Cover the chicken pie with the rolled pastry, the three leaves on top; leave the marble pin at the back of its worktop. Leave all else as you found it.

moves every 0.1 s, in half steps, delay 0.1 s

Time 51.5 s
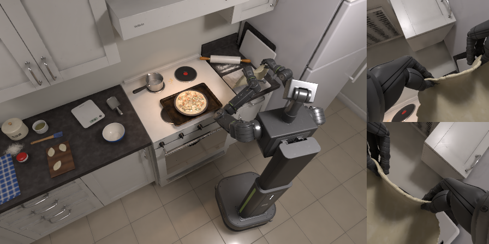C555 R640802592458569559468428562001t512530606i518542606m504544607r489538602l477540592e700833504 L613802578509563578533572438000t512468605i518458605m503457606r489462603l476460592e561823486

R423434503500502500500 L421436505
R421436501500502500500 L419436505500502500500
R419438501 L419438505
R419438501500502500500e444448543 L417438505500502500500e444458498
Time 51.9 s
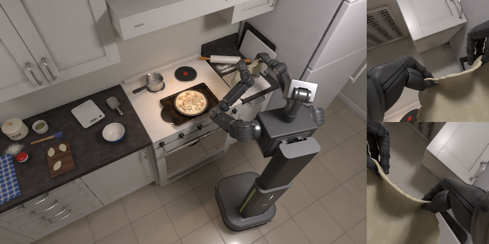C555 R628793593458570558468429562001t512530606i518542606m504544607r489538602l477540592e690829510 L601792579509563577532572438000t512468605i518458605m503457606r489462603l476460592e555819486

R419438501e461436547 L419438503
R421438501500502500500e473426549 L419438503500502500500
R423438501500502500500e475420547 L421438503
R427440502e478416543 L425442504498502500500
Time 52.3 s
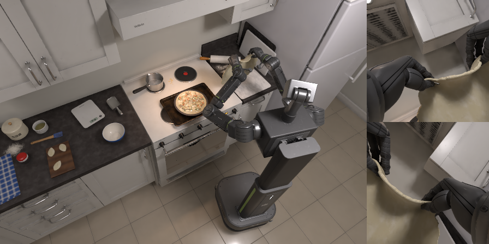C555 R613781594459570558468429563001t512530606i518542606m504544607r489538602l477540592e681815520 L585781581510563577531571437000t512468605i518458605m503457606r489462603l476460592e543810485

R433446501e481418538 L433446503
R445456500e486430528 L443456502
R460466498e489440523 L458466500
R478478499500500500500e494462513 L476476499
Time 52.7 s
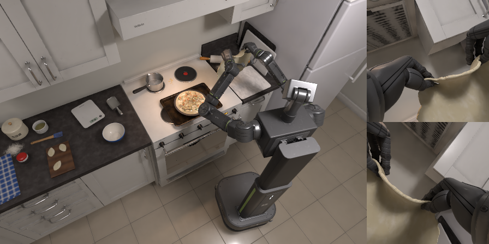C555 R601773595460570559469429563001t512530606i518542606m504544607r489538602l477540592e679803525 L574773582511564576531571436000t512468605i518458605m503457606r489462603l476460592e538805484

Re497480506
hold
R503496496
hold
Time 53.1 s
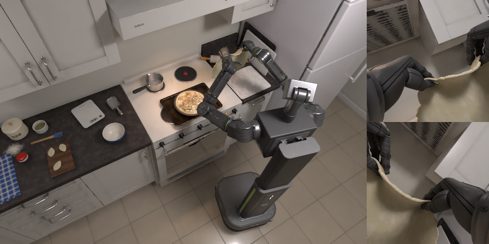C555 R599771595460571558469429564001t512530606i518542606m504544607r489538602l477540592e679801526 L571771582511564576531571436000t512468605i518458605m503457606r489462603l476460592e537804484

hold
hold
hold
R505496497 L505498497
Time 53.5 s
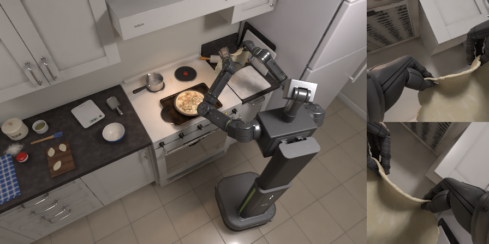C555 R599771595460570558469429563001t512530606i518542606m504544607r489538602l477540592e679801526 L571771582511564576531571436000t512468605i518458605m503457606r489462603l476460592e537804484

hold
hold
hold
hold
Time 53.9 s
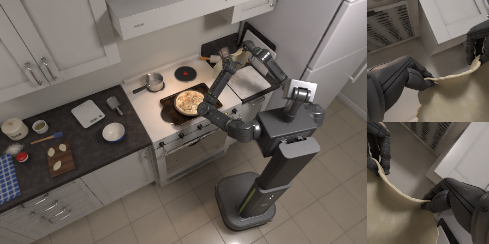C555 R599771595460570558469429563001t512530606i518542606m504544607r489538602l477540592e679801526 L572771582511564576531571436000t512468605i518458605m503457606r489462603l476460592e537804484

hold
hold
R503498496
hold
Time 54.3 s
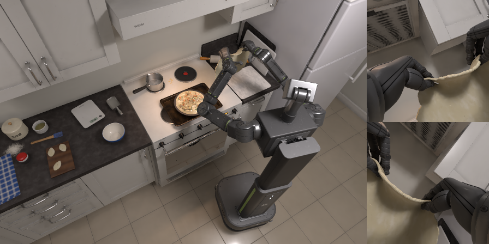C555 R599771595460570558469429563001t512530606i518542606m504544607r489538602l477540592e679801526 L572771582511564576531571436000t512468605i518458605m503457606r489462603l476460592e537804484

hold
hold
hold
hold
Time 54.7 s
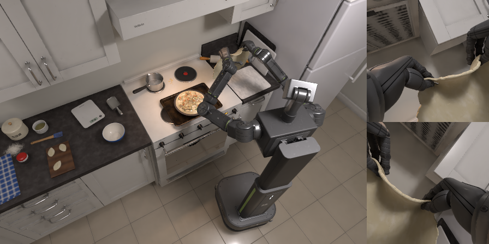C555 R599771595460570558469429563001t512530606i518542606m504544607r489538602l477540592e679801526 L572771582511564576531571436000t512468605i518458605m503457606r489462603l476460592e537804484

hold
hold
hold
hold
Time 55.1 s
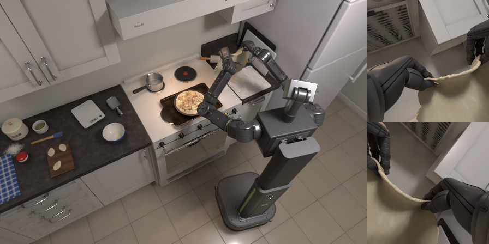C555 R599771595460570558469429563001t512530606i518542606m504544607r489538602l477540592e679801526 L572771582511564576531571436000t512468605i518458605m503457606r489462603l476460592e537804484

hold
hold
hold
hold
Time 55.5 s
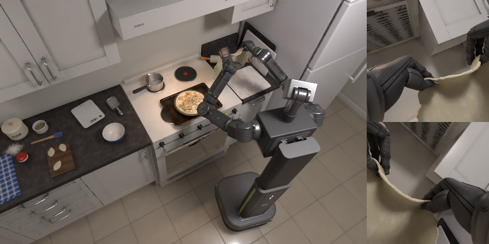C555 R599771595460570558469429563001t512530606i518542606m504544607r489538602l477540592e679801526 L572771582511564576531571436000t512468605i518458605m503457606r489462603l476460592e537804484

hold
hold
hold
hold
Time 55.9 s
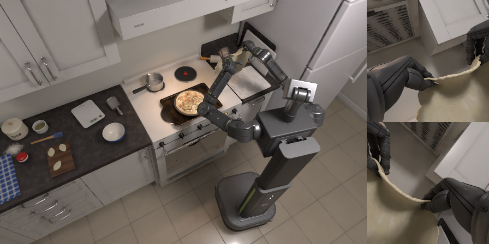C555 R599771595460570558469429563001t512530606i518542606m504544607r489538602l477540592e679801526 L572771582511564576531571436000t512468605i518458605m503457606r489462603l476460592e537804484

hold
hold
B500502500
B501508501
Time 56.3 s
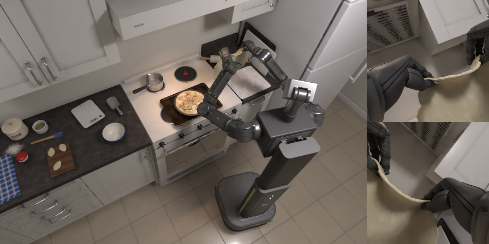C555 R599771595460570558469429563001t512530606i518542606m504544607r489538602l477540592e679801526 L572771582511564576531571436000t512468605i518458605m503457606r489462603l476460592e537804484

B501517501
B502528502
B503538503
B504546504
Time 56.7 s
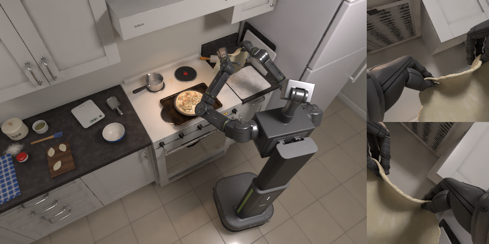C555 R591771594459570558469429563001t512530606i518542606m504544607r489538602l477540592e667801524 L563771581510564576531571437000t512468605i518458605m503457606r489462603l476460592e525804481

B504553504
B504558504
B504561504
B504562505
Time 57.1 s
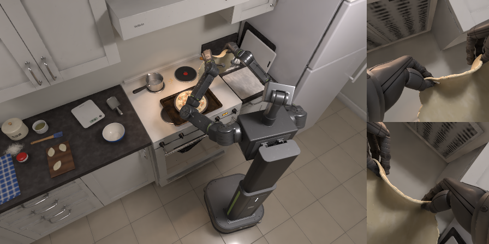C555 R564771589459570558468429563001t512530606i518542606m504544607r489538602l477540592e641801520 L536771576510564576532571437000t512468605i518458605m503457606r489462603l476460592e500804476

B505561505
B505558504
B504554504
B503549504
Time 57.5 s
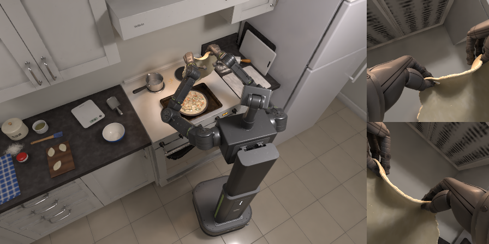C555 R538771584458571557467429562001t512530606i518542606m504544607r489538602l477540592e620801517 L511771570509564577533571437000t512468605i518458605m503457606r489462603l476460592e480804471

B503542503
B502533502
B502523502
L510498499500500500500 B501512501
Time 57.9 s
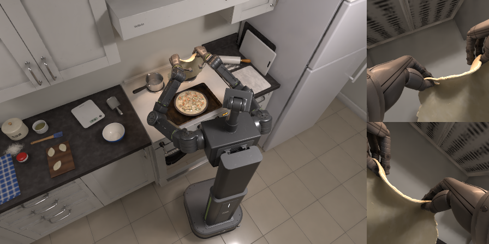C555 R517771579458571557466429562001t512530606i518542606m504544607r489538602l477540592e601801513 L490771565508564577534571438000t512468605i518458605m503457606r489462603l476460592e461804466

hold
hold
hold
hold
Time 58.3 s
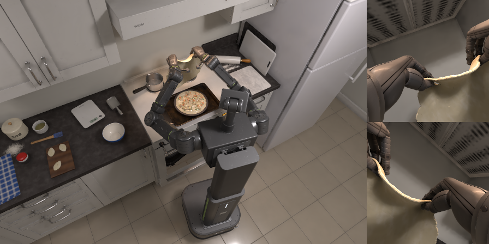C555 R516771579457570557466429562001t512530606i518542606m504544607r489538602l477540592e598801513 L489771565508564577534571438000t512468605i518458605m503457606r489462603l476460592e458804466

hold
hold
hold
L505496497
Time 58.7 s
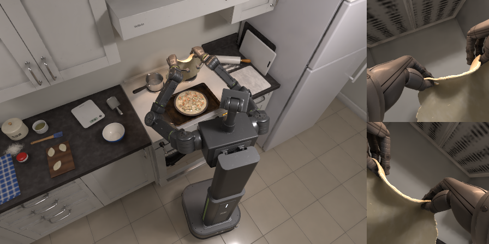C555 R515771579457571557466429562001t512530606i518542606m504544607r489538602l477540592e597801513 L488771565508564577534571438000t512468605i518458605m503457606r489462603l476460592e457804465

hold
hold
hold
hold
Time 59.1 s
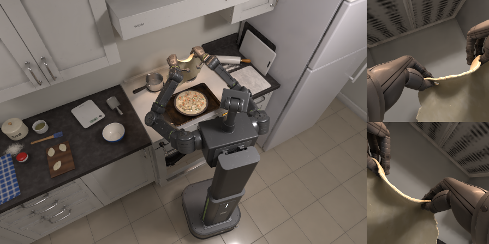C555 R515771579457570557466429562001t512530606i518542606m504544607r489538602l477540592e597801513 L488771565508564577534571438000t512468605i518458605m503457606r489462603l476460592e457804465

hold
hold
hold
hold
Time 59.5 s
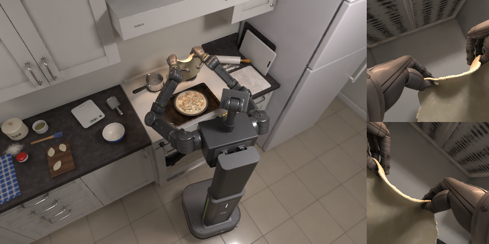C555 R515771579457570557466429562001t512530606i518542606m504544607r489538602l477540592e597801513 L488771565508564577534571438000t512468605i518458605m503457606r489462603l476460592e457804465

hold
hold
hold
hold
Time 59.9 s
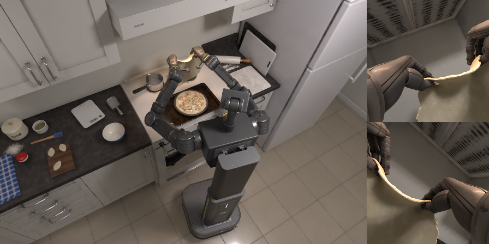C555 R515771579457570557466429562001t512530606i518542606m504544607r489538602l477540592e597801513 L488771565508564577534571438000t512468605i518458605m503457606r489462603l476460592e457804465

hold
hold
hold
hold
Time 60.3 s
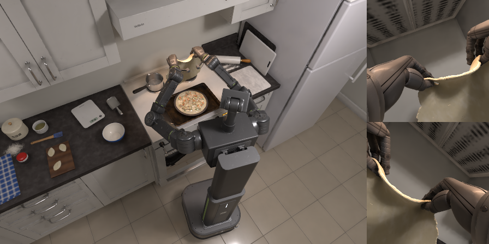C555 R515771579457570557466429562001t512530606i518542606m504544607r489538602l477540592e597801513 L488771565508564577534571438000t512468605i518458605m503457606r489462603l476460592e457804465

R500514498 L500514498
R500530502 L500532502
R499552506 L499552504
R497566508 L499564506
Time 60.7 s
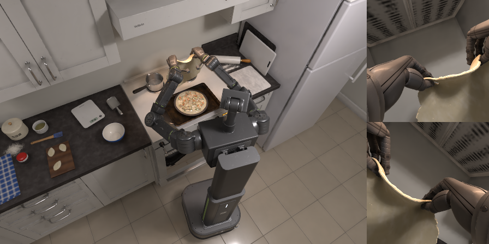C555 R515774579457570557466429562001t512530606i518542606m504544607r489538602l477540592e598803512 L488774565508564577534571438000t512468605i518458605m503457606r489462603l476460592e458806464

R497574506 L499572506
R500576500 L500576502
R506576489 L505578491
R513576478502502502500 L513576478e501544466
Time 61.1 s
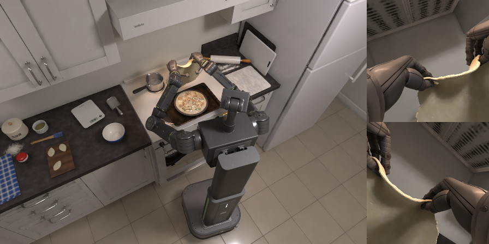C555 R514787581457570557466429562001t512530606i518542606m504544607r489538602l477540592e599811509 L487787567508564577534571438000t512468605i518458605m503457606r489462603l476460592e459814460

R524570461 L524570459502500500500
R532564446 L532564446
R535558434502500500500 L535558434502502502500
R538554429e552554461 L538554429502500502500
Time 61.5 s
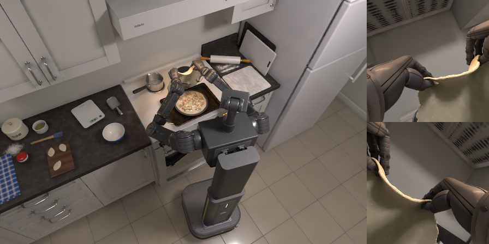C555 R518800574457569558467428562001t512530605i518542606m504544607r489538602l477540592e605822502 L491799560508563577534571438000t512468605i518458605m503457606r489462603l476460592e459823452

R539554427502500500500e552552457 L541554427502500502500
R541556427504500501500e553552451 L541556427504500503500
R541558427e550552444 L541558427
R539560427504500503500e549552438 L538560429504500503500
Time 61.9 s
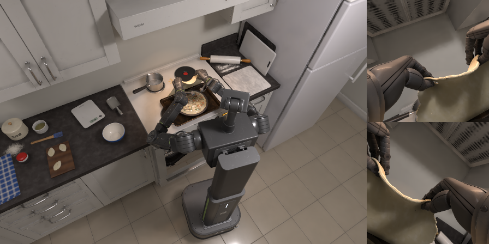C555 R523808564457568559468427561001t512530606i518542606m504544607r489538602l477540592e612829496 L497808549508562578533572439000t512468605i518458605m503457606r489462603l476460592e460829445

R538562429504500503500 L538562431504500503500
R536564430506500503500 L538564433506500503500
R535564434506500503500 L535564434506500503500e520538432
R533564438508502503500 L535564438508500503500e520532432
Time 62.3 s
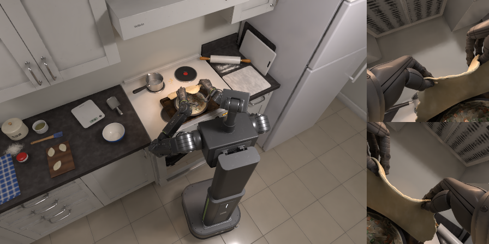C555 R531820550456566561469425558000t512530606i518542606m504544607r489538602l477540592e622840481 L504820536507560580531575442000t512468605i518458605m503457606r489462603l476460592e463839431

R532566442508502503500 L532564442508500503500e521530434
R530566446508500503500 L530564446507500505500
R527562449508500503500 L527562449507500505500
R525558453508500503500 L525558453507500505500
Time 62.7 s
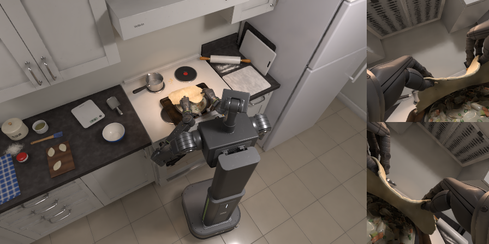C555 R535830542455562564471422555000t512530605i518542606m504544606r489538602l477540592e627845470 L508830528505556582530578445000t512468605i518458605m503457606r489462603l476460592e466843422

R520554458509500505500 L524556459507500505500
R519550462509502505500e503518420 L519550462507500505500
R517548466510500503500e495516421 L519548466510500503500
R514544470508500503500e487514421 L516544470510500503500
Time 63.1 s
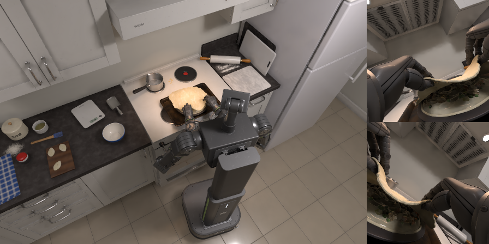C555 R539841534454557568473418551000t512530605i518542606m504544606r489538602l477540592e629850452 L513840520503552585527581449000t512468605i518458605m503457606r489462603l476460592e471847411

R514542474508500503500e477514420 L514540474508502503500
R511536477506500503500 L511534477505502505500
R508524483504500503500 L508522485504500503500
hold
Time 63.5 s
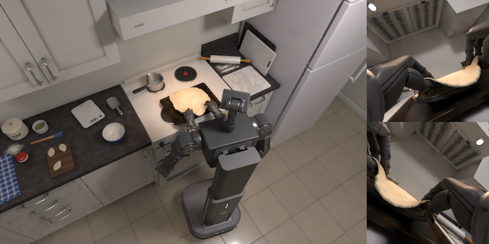C555 R541847530452553570474416547000t512530605i518542606m504544606r489538602l477540592e625852440 L515847516503548588525584453000t512468605i518458605m503457606r489462603l476460592e473847406

L503504496
hold
hold
hold
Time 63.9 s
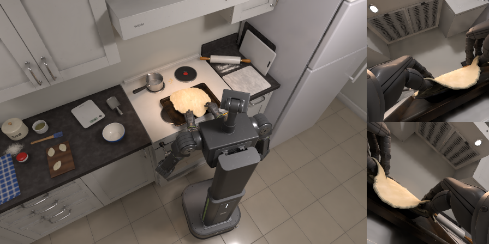C555 R542848529452553570475415547000t512530605i518542606m504544606r489538602l477540592e624852438 L515848515503548588525585453000t512468605i518458605m503457606r489462603l476460592e473847406

hold
L500498498
L498498500
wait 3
R500496500t502516495i498492497r500501500l499501500 L500496498t502486495m501505498r500499500
Rt501503499i500505501m499506501r498512503l497508502 L500494500t501499500i500495502m500493502r499489503l495490503
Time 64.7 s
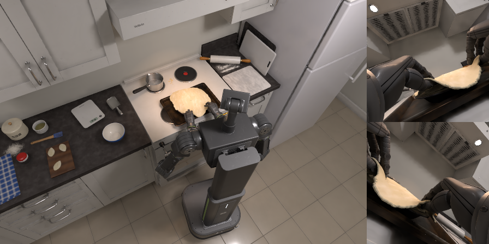C555 R542848529452553570475415547000t512530605i518542606m504544606r489538602l477540592e624852438 L515848515503548588525585453000t512468605i518458605m503457606r489462603l476460592e473847406

R500494500t500478502i500529503m499529503r497530505l494529501 L500492500t500524502i500471503m500470503r497467504l495470502
R502492498t500461498i500540500m500539500r499543502l500544495 L500492498t501541499i500460501m500460501r499454500l501462497
R505490495t500461497i500540497m500537497r500538498l501535494 L501492492t501540497i499461497m501462497r501462497l503468494
R509492491t501471495i499525495r502523496 L502494486i499477495l505479492
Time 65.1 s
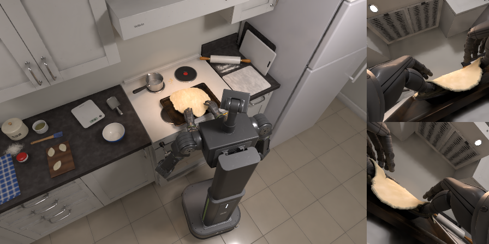C555 R542847530452553570475415547046t513514608i518571608m503575609r487572607l473574592e625852440 L514847516503548588525585453050t513489607i519428608m503426609r487426606l473429593e473847406

R516498486t500471493r502512496l503509495 L503498478t500524495m500490497r502490497
R521496483t500484495i500507498m500503499l502505497 L504498472t498525494l501493496
R525496479t499490497 L505494466t499514496l500495497
R527492478t499491497 L505492464t499506498e487492478
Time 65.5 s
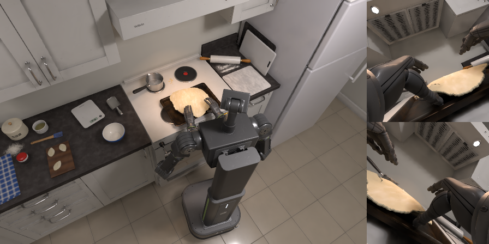C555 R544846528452553570475415547080t514493604i517587605m503589605r489590602l477586587e629851438 L515846512503548588525585453081t514509604i518415605m503411605r489410602l477416588e472847403

R529478482 L500480468t498505498
R528460490t499498499 L496462473t499500500
R531438496t500503501 L485440476500500502500t500497501
R538424505498500500500t500504502 L472426482497502504500
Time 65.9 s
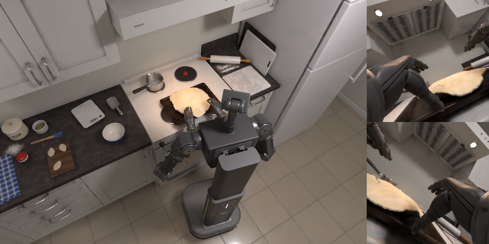C555 R548843525452553570475415547080t513485602i518589604m503589605r489590602l477587586e633849437 L515843507503548588525585453081t512514602i518415605m503410605r489410602l477414587e470845401

R546424519492500497500 L447432505491506505500
R554432534487500494500 L423450530485508508500t500499500e411444532
R559446553481500491500 L405472555478510511500
R562456565479500491500 L396488568476512513500
